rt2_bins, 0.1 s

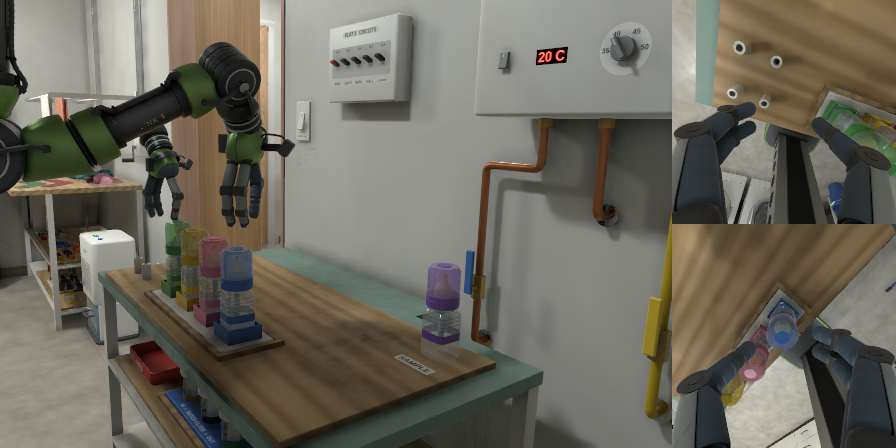R 409 -218 249, -1 0 -100, -72 -70 0, 62, tips 0 -40 145, 12 39 146, -12 39 146. L 419 246 183, 0 0 -100, 24 -97 0, 61, tips 0 40 145, 12 -39 146, -12 -39 146. Base. Camera 11 -1039 400, 57 80 -18, 81 -58 2

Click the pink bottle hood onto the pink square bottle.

0 129 111 123 128 128 128 130 128 128 128 128 128 128 128 128 128 128 128 128 128 128 128 131 128 128 128 128 128 128 128 128 128 128 128 128
